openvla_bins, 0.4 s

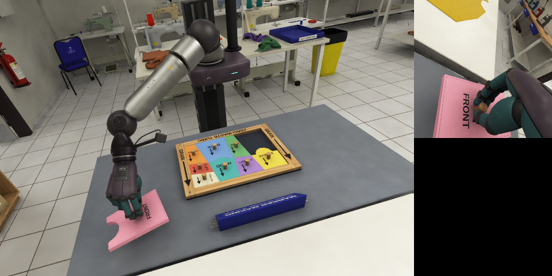R -188 196 620, 9 85 52, 5 51 -86, 6, tips 15 36 124, 24 56 125, 7 58 125, -10 43 57, -22 42 52. Base. Camera 1431, -12 -80 -59

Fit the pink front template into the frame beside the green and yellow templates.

191 84 174 121 82 92 0 128 128 128 128 128 128 128 128 128 128 128 128 128 128 128 128 128 128
